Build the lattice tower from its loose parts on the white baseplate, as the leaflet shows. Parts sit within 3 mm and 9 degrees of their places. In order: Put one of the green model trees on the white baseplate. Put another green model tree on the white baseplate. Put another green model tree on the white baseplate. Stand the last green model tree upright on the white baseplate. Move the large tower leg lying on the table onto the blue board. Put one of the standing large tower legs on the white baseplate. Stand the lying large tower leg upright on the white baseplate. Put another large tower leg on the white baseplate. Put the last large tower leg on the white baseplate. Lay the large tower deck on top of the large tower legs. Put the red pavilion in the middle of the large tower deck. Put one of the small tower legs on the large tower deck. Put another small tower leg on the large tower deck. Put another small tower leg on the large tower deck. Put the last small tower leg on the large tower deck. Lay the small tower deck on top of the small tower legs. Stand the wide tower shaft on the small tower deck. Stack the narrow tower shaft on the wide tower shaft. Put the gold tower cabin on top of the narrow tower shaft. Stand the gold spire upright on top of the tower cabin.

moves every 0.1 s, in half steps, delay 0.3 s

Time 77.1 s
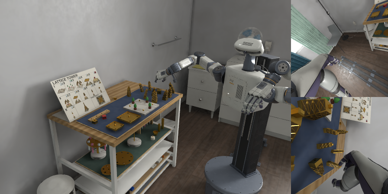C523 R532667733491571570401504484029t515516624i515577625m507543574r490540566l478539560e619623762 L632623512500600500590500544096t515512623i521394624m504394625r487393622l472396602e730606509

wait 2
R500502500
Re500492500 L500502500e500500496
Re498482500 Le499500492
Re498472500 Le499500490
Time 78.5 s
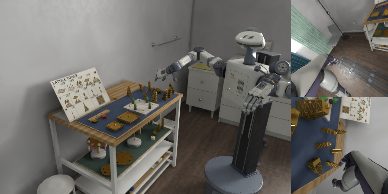C523 R532665734491571570401504484029t515516624i515577625m507543574r490540566l478539560e617613762 L632623512500600500590500544096t515512623i521394624m504394625r487393622l472396602e729607505

R500500500e490466497 L500500500e471542485
Re488466497 Le471542489
Re490470497 Le476532496
R500498500 L500500500
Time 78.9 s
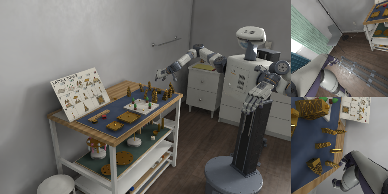C523 R532665734491571570401504484029t515516624i515577625m507543574r490540566l478539560e616607761 L632624512500600500590500544096t515512623i521394624m504394625r487393622l472396602e726612502

hold
R500500500
hold
hold
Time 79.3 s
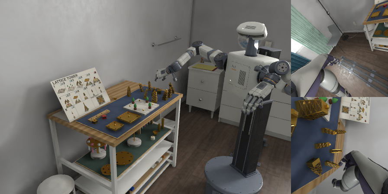C523 R532665734491571570401504484029t515516624i515577625m507543574r490540566l478539560e614601761 L632624512500600500590500544096t515512623i521394624m504394625r487393622l472396602e722618501

hold
B502501493
B507504478
B513507460
B517510445
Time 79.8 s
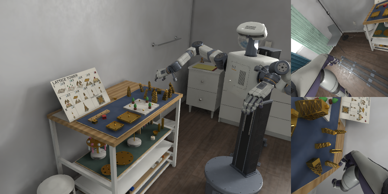C523 R532665734491571570401504484029t515516624i515577625m507543574r490540566l478539560e614601761 L632623512500600500590500544096t515512623i521394624m504394625r487393622l472396602e722618501

B518512438
B517513438
B515512445
B511509459
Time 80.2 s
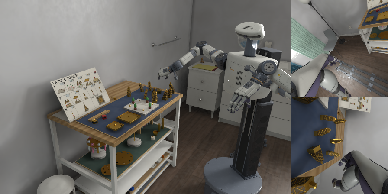C523 R541665746500571571400504496029t515516624i515577625m507543574r490540566l478539560e624601763 L613623515500600500595500532096t515512623i521394624m504394625r487393622l472396602e705618494

B505505479
hold
hold
hold
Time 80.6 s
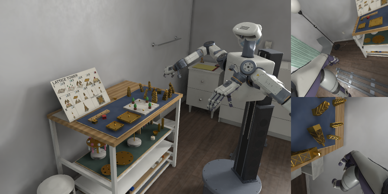C523 R555665759510571570401504511029t515516624i515577625m507543574r490540566l478539560e640601764 L593624519500600500598500519096t515512623i521394624m504394625r487393622l472396602e678617485

hold
hold
hold
hold
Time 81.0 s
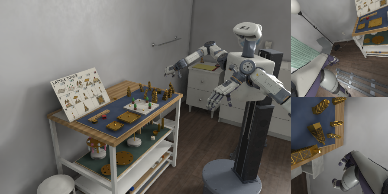C523 R555665759510571570401504511029t515516624i515577625m507543574r490540566l478539560e641601764 L594623519500600500598500519096t515512623i521394624m504394625r487393622l472396602e677618485

hold
hold
R501498490492488497500t500502500i500497500
R502496480484476495500t501504500i501496500
